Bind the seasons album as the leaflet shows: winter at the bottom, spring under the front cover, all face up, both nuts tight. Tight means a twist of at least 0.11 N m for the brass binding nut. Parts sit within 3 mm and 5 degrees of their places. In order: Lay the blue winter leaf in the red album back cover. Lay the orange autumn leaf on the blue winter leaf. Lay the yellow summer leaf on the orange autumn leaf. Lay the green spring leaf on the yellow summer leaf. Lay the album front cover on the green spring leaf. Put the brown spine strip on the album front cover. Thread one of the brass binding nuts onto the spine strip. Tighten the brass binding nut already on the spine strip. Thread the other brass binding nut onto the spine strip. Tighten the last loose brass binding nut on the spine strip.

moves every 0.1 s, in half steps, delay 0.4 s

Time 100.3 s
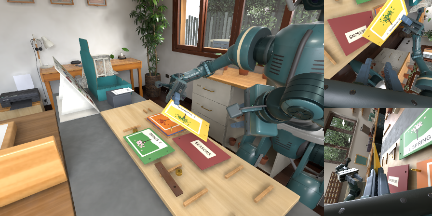C525 R512570406489514402456588517003e569560514 L549560359484561577509423563030e624556294

R483518573489534489500 L465506519502482490500
R484522575490536488500 L465508519502482490500
R486522576490536488500 L467506519501482492500
R488520564491530490500 L473506513500486494500
R490518548492522493500 L479504509500490496500
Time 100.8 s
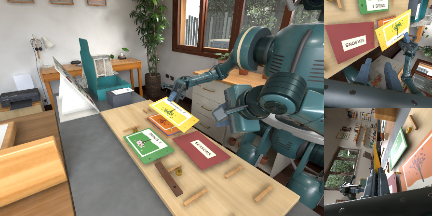C525 R506575425460508409471594521003e591565516 L539562364477563574491422562030e617555297

R493510529495514496500 L487502506499494497500
R497504514
R500502504498502499500
hold
hold
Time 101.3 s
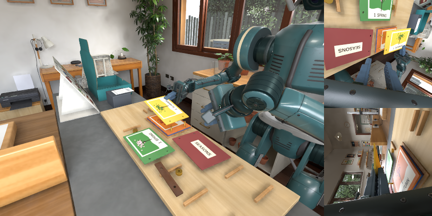C525 R502580444435506424487597519003e608569512 L531564368471564571477423560030e612554301

hold
R502500494
R506504490499500497500
R511508483495500496500
R514512480493500495500
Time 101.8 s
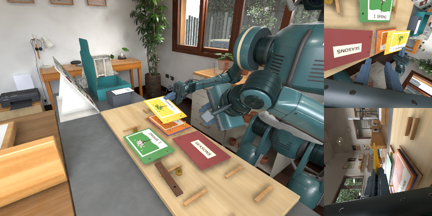C525 R502581445434506426488598518003e609569511 L531564368471564571476423560030e612554301

R513512482493500495500
R510514485
R505512491499500497500
R501514496
R500514500
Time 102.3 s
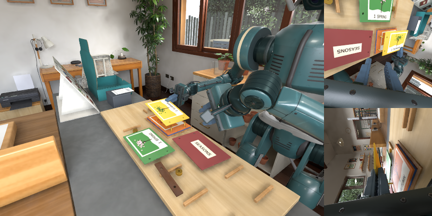C525 R505583441434505425491599515003e610571510 L531564368471564571476423560030e612554301

R500516500
R500518500
R500516500
R500514500
R500512500500500500500
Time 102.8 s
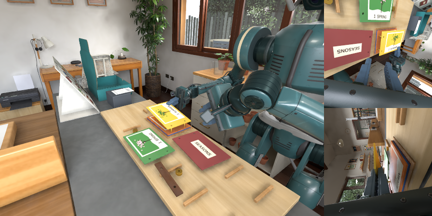C525 R506587440434506425492599514003e611573508 L531564368471564571476423560030e612554301

hold
L500500500501500498500
hold
hold
hold
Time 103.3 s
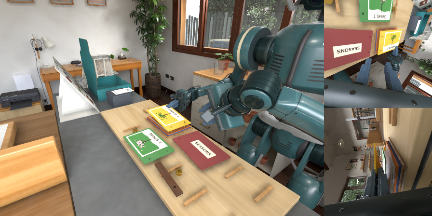C525 R506590440434505425493599512003e611575506 L531564369471564571476423560030e612554301

R500502500
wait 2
R500500500
hold
R500500500500500500527
hold
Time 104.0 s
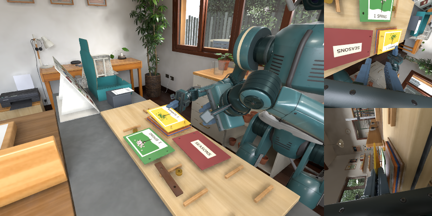C525 R506590440434505425493599514003e611575506 L531564369471564571476423559030e612554301

hold
hold
hold
hold
L498502499
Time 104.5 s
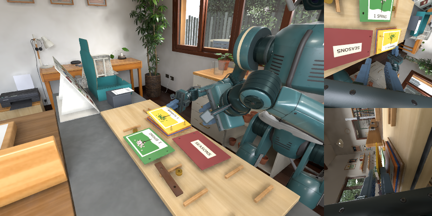C525 R506590440434506425492599514017e611574506 L531564369471564571476423559030e612554301

R499500502501500492500 L494504500500496500500
R501502503503502482500 L489508500500494500500
R504504506504502478500 L483512500500492500500
R508506512504502478500 L477516500500490500500
R511504517505502482500 L472518500500486500500
R512502520502502488500 L470518501500486500500
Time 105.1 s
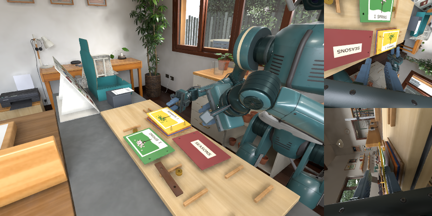C525 R506590441434507425495599514030e611573508 L530564368471564571475423559030e612554301

R515498523500500494500 L470520501499486502500
R516492525 L470520499500486500500
R511474521 L471520497500486500500
R504454512503498499500 L468518499500484500500
R494442493506490500500 L468520499500484500500
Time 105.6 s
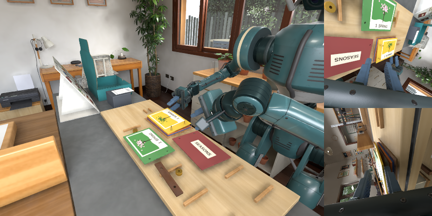C525 R508591444435521427512598517030e609559518 L523569369463564567469423556030e610555304

R481444476508484501500e447458527 L470518499500486500500
R468466456512476502500e421486515 L470520499500486500500
R460492442514468503500e400502505 L470516499499486502500
R455508438516464502500e390508497 L468514499499486502500
R455510440516466502500e388508485 L470512499500486500500
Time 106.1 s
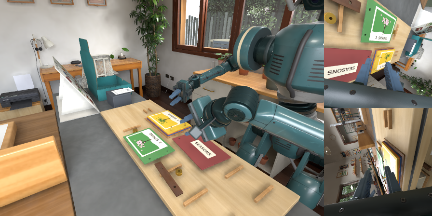C525 R510582447438523426513597520030e608551522 L516574368455564562462423552030e608556306

R455508440518466503500e385492482 L470512499500486500500
R458508443518466503500 L471510497500486500500
R465506452514470503500 L475508499500488500500
R473502460512476502500 L479506498500490500500
R476502463510480502500 L483506500500490500500
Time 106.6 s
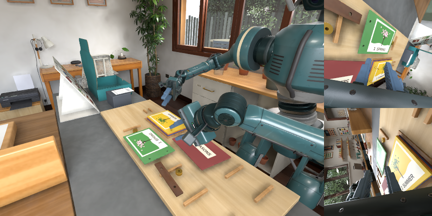C525 R499580433460532414503594534030e582550522 L508578368447564556456423547030e605557310

R475502469510482502500 L485506499500492500500
R478500474508484501500 L485506499500494500500
R481500478506486500500 L487504499500494500500
R483500476506486500500 L489504500499494502500
R482500474507484503500e473550460 L487506499499494502500
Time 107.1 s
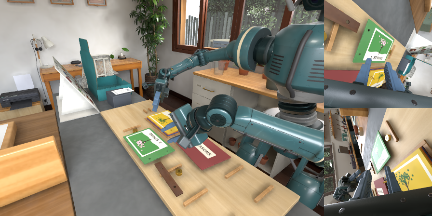C525 R490581419483544412490588546030e553540514 L501580368442564549451424541030e602557313

R474500462511478504500e460566436 L484514498500492500500
R463502452515472501500e443564408 L479520498501490498500
R457502445516468502500 L477528498500490500500
R458502443518466505500 L478530500500490500500
R466508455514472503500 L485526499500492500500
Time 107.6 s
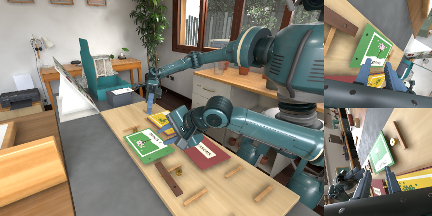C525 R485581414494549413483585549030e547547507 L498582367439564546449423539030e601557315

R475518469510480502500 L489516500500494500500
R487518484506490502500 L494510500
R494508493
R498502499
R500500500500500500500
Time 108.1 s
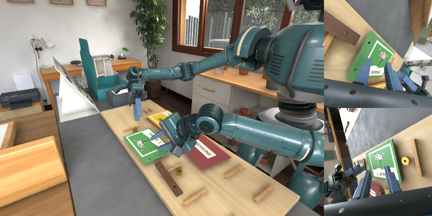C525 R475583401516560422467578553030e531556480 L493588367436564541446424535030e599558319

hold
hold
L501506498
L501514498
L501518498
L500516500
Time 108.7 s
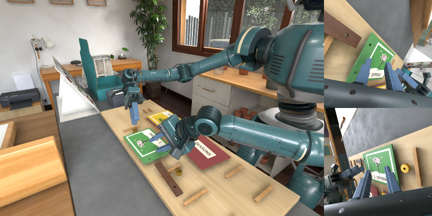C525 R473586399520562424464577553030e529555474 L492590367435565540445424534030e599559320

L500510500
hold
hold
L505506493
L514506480
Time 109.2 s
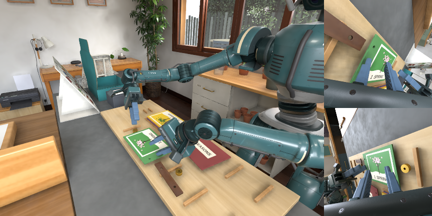C525 R473586399520562424464577553030e529555475 L492592367435564540445423534029e599560321

L516506476
L507506488
hold
L499506502
L499504502
hold
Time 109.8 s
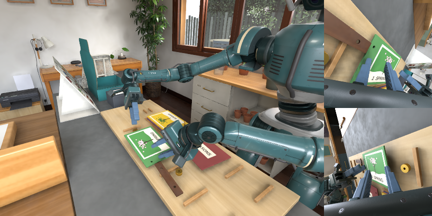C525 R473586399520562424464577553030e529555475 L494593363435564540445423534030e602561318

hold
R501506496
R504512491500502500500
R508518486
R511520483501502498500
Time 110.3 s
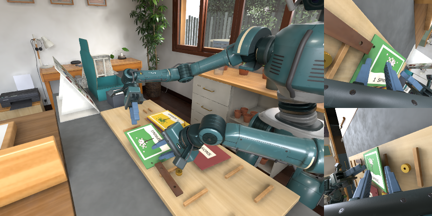C525 R473586399520562424464577553030e529555475 L494594364435565540445424534030e602561318

R512518481
R512514481
R511510483
R511510483
R508508486
